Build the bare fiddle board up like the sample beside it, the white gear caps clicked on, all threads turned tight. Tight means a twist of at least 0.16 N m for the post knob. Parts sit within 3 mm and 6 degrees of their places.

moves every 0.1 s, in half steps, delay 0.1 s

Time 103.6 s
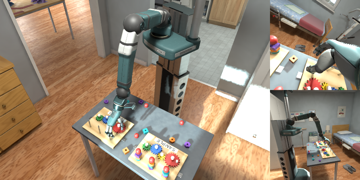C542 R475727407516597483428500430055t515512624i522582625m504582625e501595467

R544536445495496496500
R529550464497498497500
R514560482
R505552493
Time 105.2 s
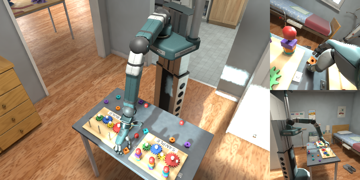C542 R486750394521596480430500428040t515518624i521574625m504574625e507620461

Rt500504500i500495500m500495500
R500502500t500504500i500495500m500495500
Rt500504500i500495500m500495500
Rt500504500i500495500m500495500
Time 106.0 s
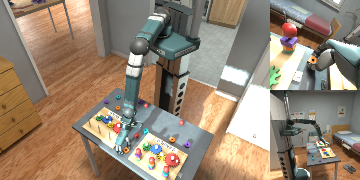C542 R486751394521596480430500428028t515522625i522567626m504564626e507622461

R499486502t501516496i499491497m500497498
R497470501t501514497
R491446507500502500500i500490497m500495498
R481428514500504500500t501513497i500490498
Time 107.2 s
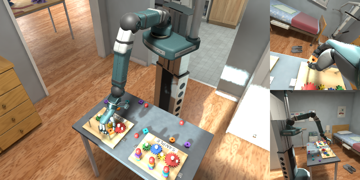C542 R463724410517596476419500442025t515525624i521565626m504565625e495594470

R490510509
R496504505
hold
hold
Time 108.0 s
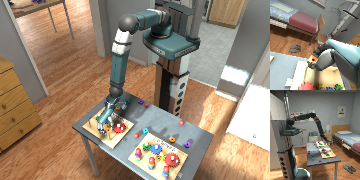C542 R461727411516596476418500443025t515525624i521565626m504565625e493596471

R500526500
R500524500
R500514500
hold
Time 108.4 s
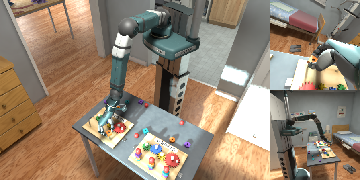C542 R461732411517596476418500443025t515525624i521565626m504565625e493600470

hold
R501510498507490505500
R502524496515478511500
R502530496516472513500
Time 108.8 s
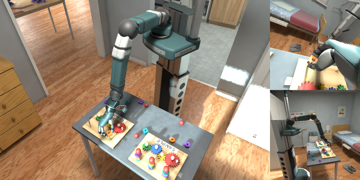C542 R461734411515597480420500439025t515525624i521565626m504565625e493602470

R503530497516472513500
R501530498513474515500
R503532499513474515500
R503532499511474514500
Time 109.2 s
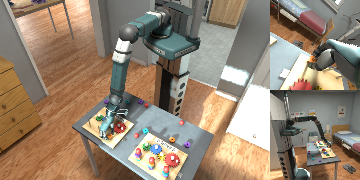C542 R461740411508599493434500425025t515525624i521565626m504565625e493607469

R503530499511474514500
R501524498507484509500
R500518500
R500510500
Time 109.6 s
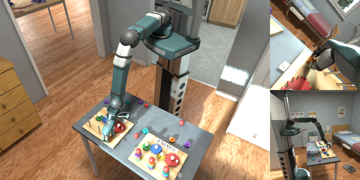C542 R461746411500600500446500416025t515525624i521565626m504565625e494613468

hold
R500502500
hold
Rt501510498i500493498m500496499
Rt500504500i500498500m500499500
R500502500t500499500i500501500m500501500
Rt500497500i500503500m500503500
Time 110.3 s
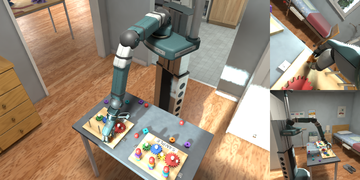C542 R461747411500600500445500416026t515524625i521565626m504565625e494614468

R500500500t500495500i500505500m500505500
R500486500t500484499i500519499m500517499
R500468500t500488500i500515500m500515500
R500442500t500493500
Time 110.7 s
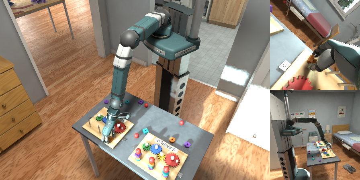C542 R461746411500600500445500416039t515518625i522572626m504572625e494613468

R499422502t500499500
R499422506
R498434514
R494452530500504500500
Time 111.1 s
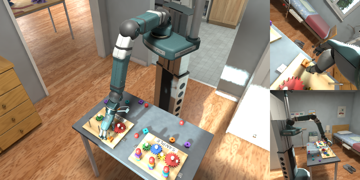C542 R461732411500600500445500416057t515511624i522583626m504583625e494600469

R489466545500506500500
R486484566500510500500
R484498582500512500500
R480512596501516498500
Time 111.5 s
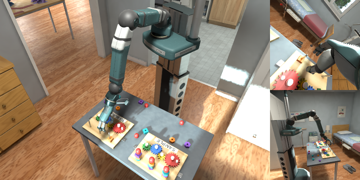C542 R459725420500600500442499419057t515511624i522583626m504583625e493591473

R478522602501516498500
R477528603500518500500
R478530606500518500500
R477530608500520500500
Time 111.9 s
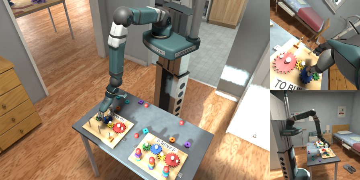C542 R455728440500600499432500426057t515511624i522583626m504583625e485590479

R477528608500522500500
R477528608501522498500
R477528608503522499500
R477530608502524501500
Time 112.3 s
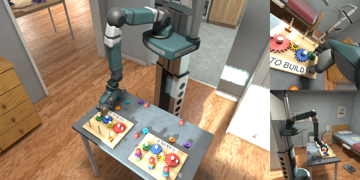C542 R451734462500600499422500438057t515511624i522583626m504583625e476594488

R478530606500524500500
R478528602500524500500
R479524593500522500500
R484518572500518500500
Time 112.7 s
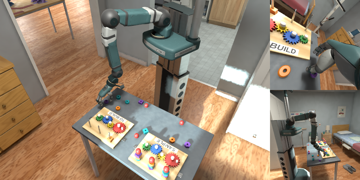C542 R446740484500600500412500452057t515511624i522583626m504583625e467600499

R490512548500512500500
R496506524
hold
hold
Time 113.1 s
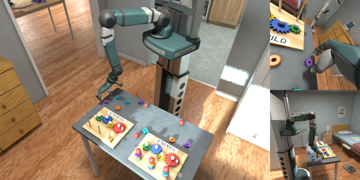C542 R444743494500600500408500461057t515511624i522583626m504583625e463603506

hold
R497514501t500506500i500495500m500495500
R498528499
R500534500i500495500m500495500
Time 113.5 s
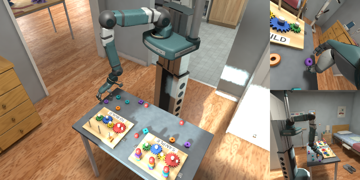C542 R444745494500600500408500461052t515513624i521580626m504580625e462604506

R500534500t500504500i500495500m500495500
R500526500t500504500i500494500m500495500
R500516500t500504500i500494500m500495500
R500508500t500504500i500494500m500495500
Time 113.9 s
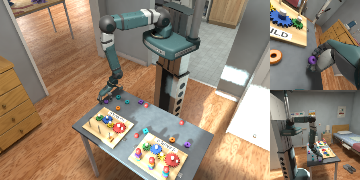C542 R444751494500600500408500461040t515518624i521574626m504574625e462610506

Rt500504500i500494500m500495500
Rt500504500i500494500m500495500
Rt500504500i500493500m500495500
Rt500505500i500493500m500495500
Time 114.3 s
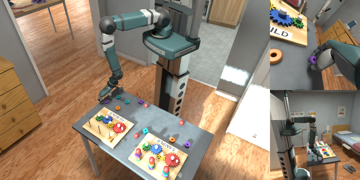C542 R444752494500600500408500461030t515522625i521567626m504568625e462612506

R500498500500500500500t500500499i500499500m500495500
Rt500505499i499496499m500499500
R500498500t501511498i499494498m500499499
R500488500t501516497i499491497m500498498
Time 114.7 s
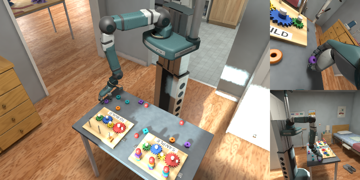C542 R444752494500600500408500461028t515522624i521565626m504566626e462611506

R500472496500498500500i500490497m500496498
R503460477500494500500t501515497i500489497m500495498
R508454456500488500500
R516460428500482500500
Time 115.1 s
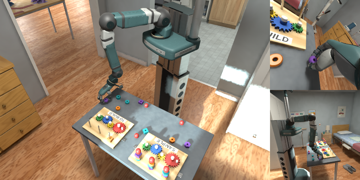C542 R444746491500600500409500458026t515524625i522564626m504566625e463606505

R520466404500476500500
R521470391500474500500
R522470390500474500500
R525472389500474500500
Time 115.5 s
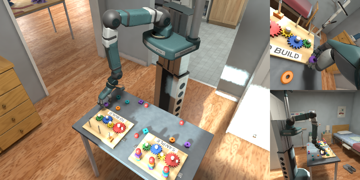C542 R448739472500600500418500443026t515524625i522564626m504566625e470598494

R525472387500476500500
R525472389498478499500
R523470388498478499500
R525470389500480500500
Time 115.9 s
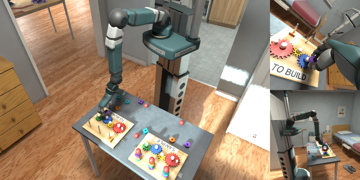C542 R453733449500600500429500430026t515524625i522564626m504566625e480593483

R525470389500480500500
R524472390500482500500
R524474390498484499500
R522478400498486499500
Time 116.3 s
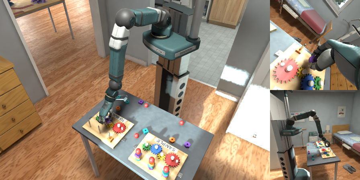C542 R458727426500600501439500421026t515524625i522564626m504566625e489591476

R519488417500488500500
R513502445500492500500
R508514471
R504512491
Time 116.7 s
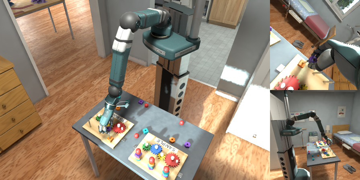C542 R461725412500600501445501416026t515524625i522564626m504566625e495593471

hold
R502500501499500502500
hold
hold
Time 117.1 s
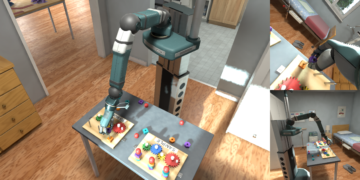C542 R461726411500600500446500416026t515524625i522564626m504566625e495595470

R501502498500500500500
R501506498
R503516499
R500522500
R500526500
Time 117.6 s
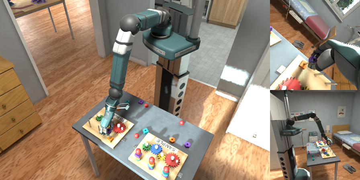C542 R462728411500600500446500416026t515524625i522564626m504566625e495596470

R499524502
R500514500
hold
hold
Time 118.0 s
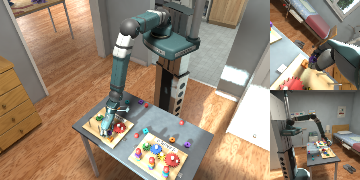C542 R462733411500600500446500416026t515524625i522564626m504566625e495601469

hold
R500516500
R500532500t503515497i498489497
R500542500
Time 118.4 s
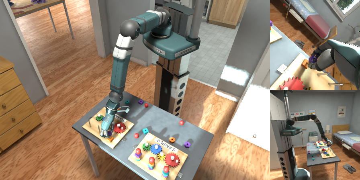C542 R462735411500600500446500416026t515524625i522564626m504566625e495602469

R500540500
R499530502
R499518502
R500508500t500515496
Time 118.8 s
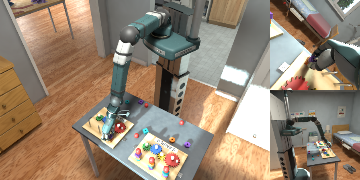C542 R462742411500600500446500416026t517524625i521564626m504566625e494609468

hold
hold
hold
R500502500t500508499i500494499m500498500
